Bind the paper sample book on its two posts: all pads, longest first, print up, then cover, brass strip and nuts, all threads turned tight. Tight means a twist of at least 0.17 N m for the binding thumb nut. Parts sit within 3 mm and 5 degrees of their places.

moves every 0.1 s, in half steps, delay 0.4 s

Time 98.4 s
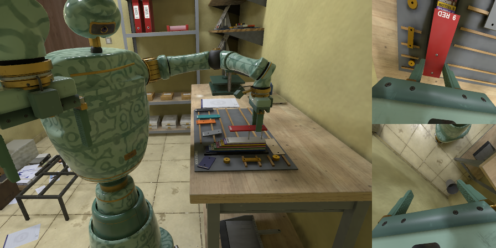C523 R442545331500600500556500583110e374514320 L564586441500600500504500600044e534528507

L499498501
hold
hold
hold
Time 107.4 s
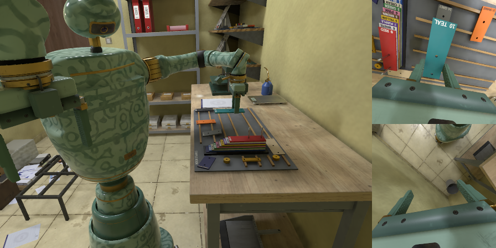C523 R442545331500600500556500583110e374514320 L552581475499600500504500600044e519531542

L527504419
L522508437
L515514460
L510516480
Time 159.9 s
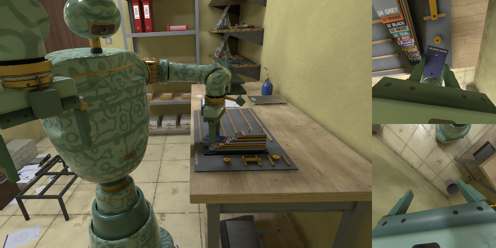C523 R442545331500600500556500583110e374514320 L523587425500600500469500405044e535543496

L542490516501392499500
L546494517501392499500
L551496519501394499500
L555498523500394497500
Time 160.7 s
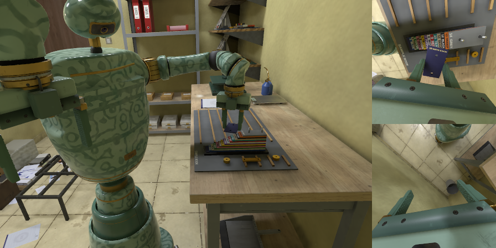C523 R442545331500600500556500583110e374514320 L540581432499600500595501469044e534528504

L548502519501394499500
L540504515500394497500
L533506514500398497500
L525508511500418497500
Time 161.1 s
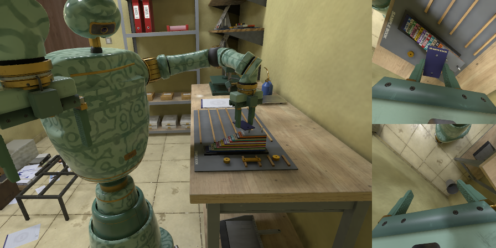C523 R442545331500600500556500583110e374514320 L552581437499600500589501546044e534525506

L519510509501442499500
L512510505500470500500
L506508503500490500500
hold
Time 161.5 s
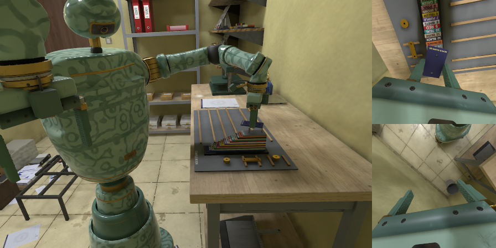C523 R442545331500600500556500583110e374514320 L561582440500600500531500595044e533522506

hold
hold
L499502501
L499508501500498500500
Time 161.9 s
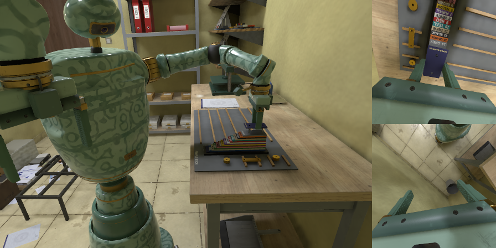C523 R442545331500600500556500583110e374514320 L564584441500600500504500600044e533522506

L499510501
L499510499
L499510499
L500510500
L499510501
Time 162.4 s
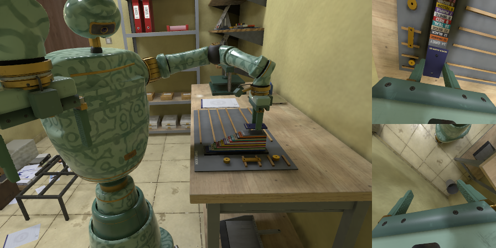C523 R442545331500600500556500583110e374514320 L564585441500600500504500600044e533522506

L499510501
L499510501
L500510500
L500508500
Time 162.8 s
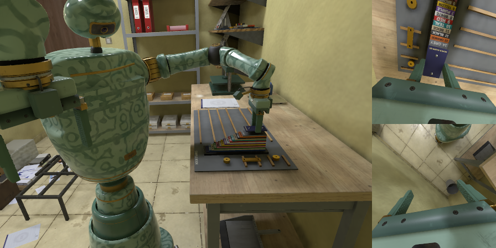C523 R442545331500600500556500583110e374514320 L564587441500600500504500600044e534523506

hold
hold
L499498501500500500510
hold
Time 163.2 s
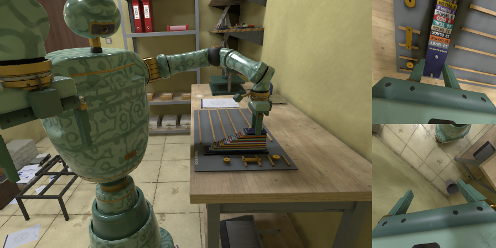C523 R442545331500600500556500583110e374514320 L564590441500600500504500600044e534525506

hold
L499486499
L497466497
L494458486
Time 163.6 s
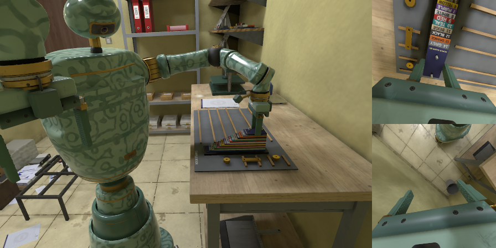C523 R442545331500600500556500583110e374514320 L564590441500600500504500600054e534525506

L487464470
L479478449
L472490432
L469502429
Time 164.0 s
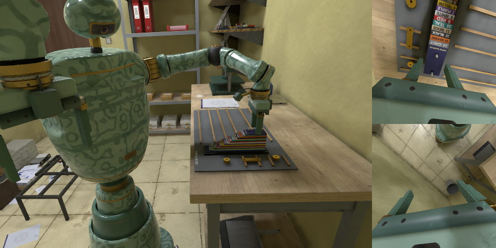C523 R442545331500600500556500583110e374514320 L564587441500600500504500600054e534523506

L471510439
L479522454
L487540470
L491558483
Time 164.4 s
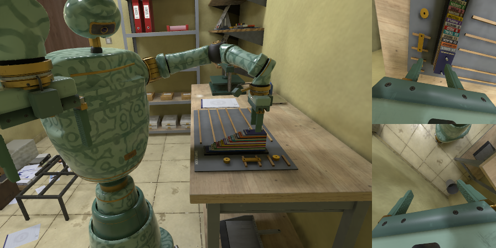C523 R442545331500600500556500583110e374514320 L560582431500600500504500600054e534520498

L495570493
L499564499
L499550501
L499528501
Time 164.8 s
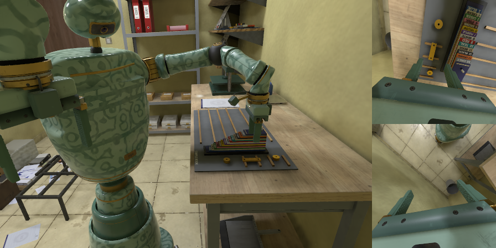C523 R442545331500600500556500583110e374514320 L556587421500600501504499600054e534522488

L499512501
hold
hold
L500500500499500499474
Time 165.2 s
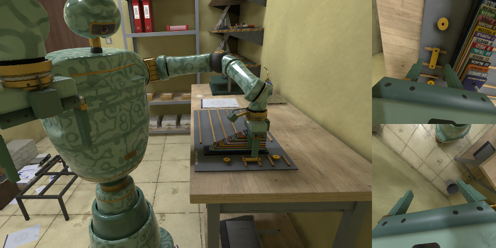C523 R442545331500600500556500583110e374514320 L555600420500600500504500600054e535529487

L499514501
L497530503
L497532503
L500522500
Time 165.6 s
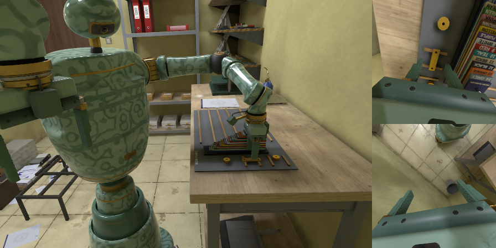C523 R442545331500600500556500583110e374514320 L555602420500600500504500600054e535530487

L500512500
L499504501500500500500
hold
hold
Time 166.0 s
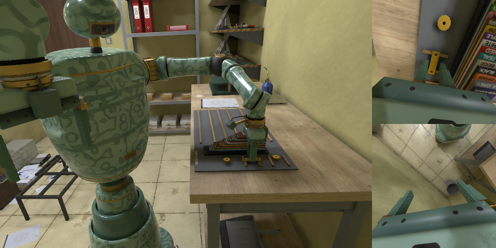C523 R442545331500600500556500583110e374514320 L555607420500600500504500600028e535533487

L500498500500500500481
hold
hold
hold
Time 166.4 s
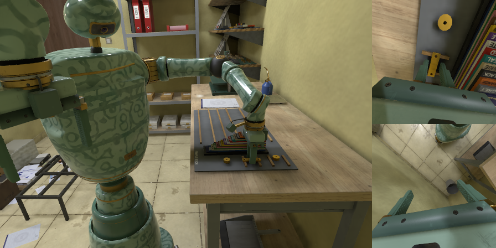C523 R442545331500600500556500583110e374514320 L555608420500600500504500600028e535534486

L499494501
L499474501
L501448501
L503426506
L503416511
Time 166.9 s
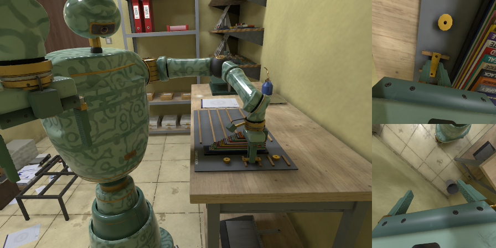C523 R442545331500600500556500583110e374514320 L555608420500600500504500600017e535534486

L505420515
L508430521
L511446526
L515460535
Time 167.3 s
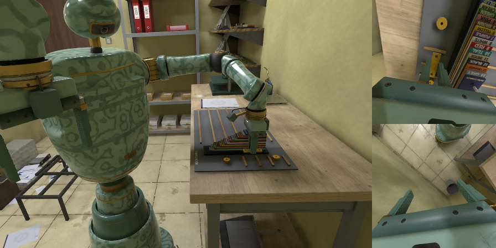C523 R442545331500600500556500583110e374514320 L555597421501600499504501600017e535529488

L518476543
L523488553
L523500558
L523506558
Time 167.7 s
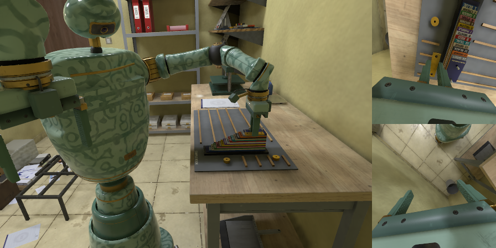C523 R442545331500600500556500583110e374514320 L557583425500600500504500600017e534522493

L518514543
L510516525e499506516
L503512508e499498504
hold
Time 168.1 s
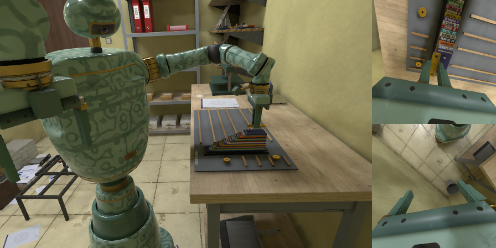C523 R442545331500600500556500583110e374514320 L562582436500600499504501600017e534521502

L499498501
hold
hold
L500504500500502500500
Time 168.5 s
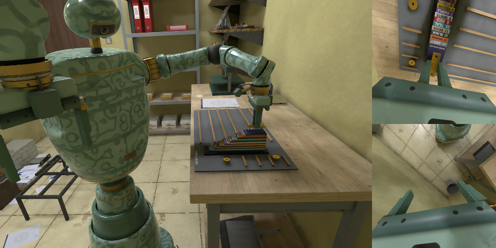C523 R442545331500600500556500583110e374514320 L564584441500600500504500600017e533522506

L500508500
L500510500
L500510500
L500498500
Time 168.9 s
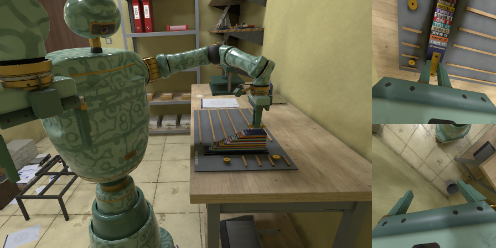C523 R442545331500600500556500583110e374514320 L564585441500600500504500600017e533522506

hold
hold
hold
hold
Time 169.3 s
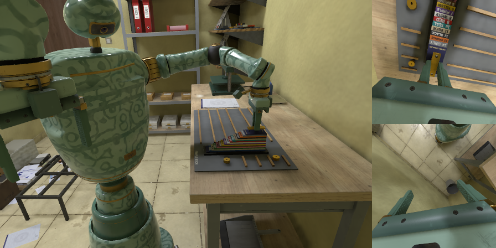C523 R442545331500600500556500583110e374514320 L564587441500600500505500600017e533523506

hold
L499496501
L500494503
hold
L499502501
L499506501
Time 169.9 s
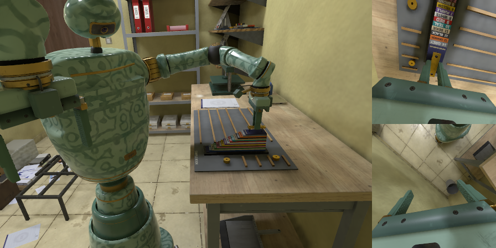C523 R442545331500600500556500583110e374514320 L564585441500600500505500600017e533523506

L499510501
L499512501
L500496500
hold
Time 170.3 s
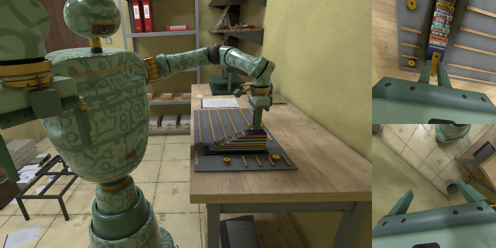C523 R442545331500600500556500583110e374514320 L564585441500600500505500600017e533523506

hold
L499498501
hold
hold
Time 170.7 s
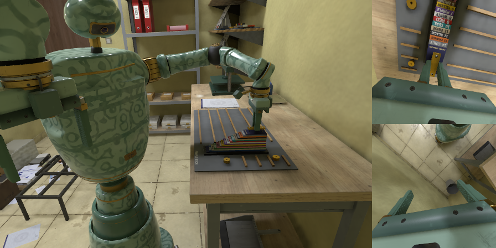C523 R442545331500600500556500583110e374514320 L564586441500600500505500600017e533523506

L500496500
L501492501
hold
L500500500500498500500
L500508500
L500510500
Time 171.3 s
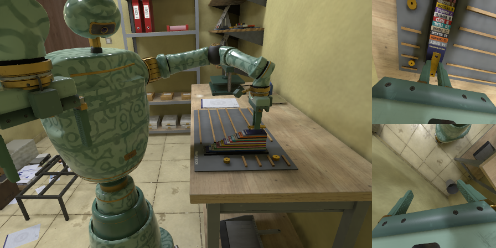C523 R442545331500600500556500583110e374514320 L564585441500600500505500600017e533523506

L500498500
hold
hold
hold
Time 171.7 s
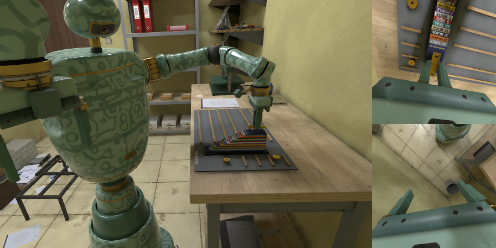C523 R442545331500600500556500583110e374514320 L564585441500600500504500600017e533523506

hold
L499500501
hold
L497498500
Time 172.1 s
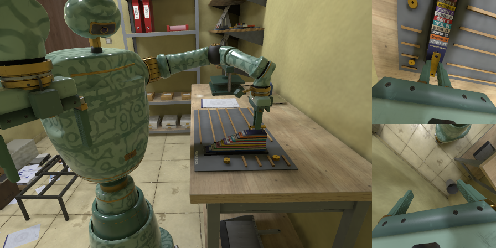C523 R442545331500600500556500583110e374514320 L564585441500600500504500600017e533523506

L496494499
L496496499500502500500
L497502500
L499508501
L499510501
L499512501
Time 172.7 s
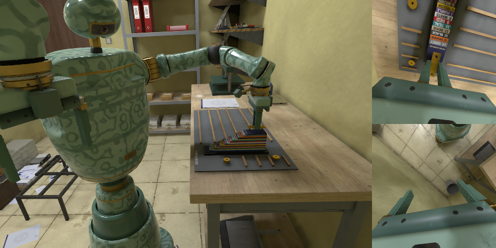C523 R442545331500600500556500583110e374514320 L564585441500600500504500600017e533522506

L499510501
L500510500
L500510500
hold
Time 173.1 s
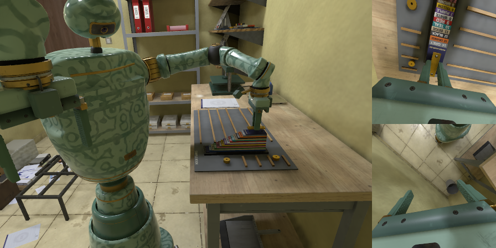C523 R442545331500600500556500583110e374514320 L564586441500600500505500600017e533523506

L499502501
hold
hold
L500500500500500500521
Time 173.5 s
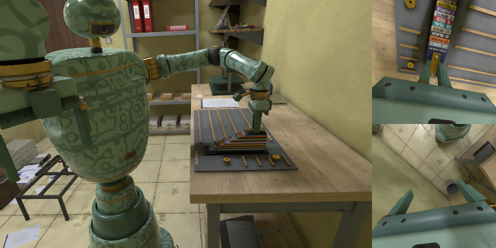C523 R442545331500600500556500583110e374514320 L564589441500600500505500600017e534524506

hold
hold
hold
hold
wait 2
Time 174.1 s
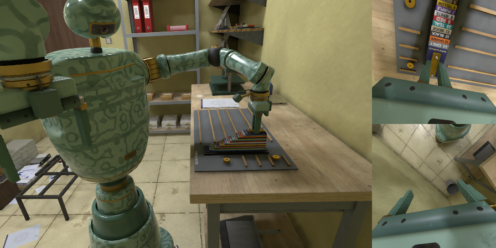C523 R442545331500600500556500583110e374514320 L564590441500600500505500600017e534525506

L496486499
L493470496
L482462490
L469468480
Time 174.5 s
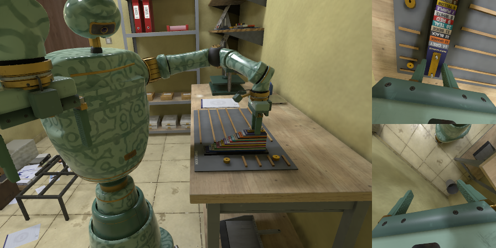C523 R442545331500600500556500583110e374514320 L564590441500600500505500600038e534525506

L455480470
L443494462
L438508461
L438522461500498500500
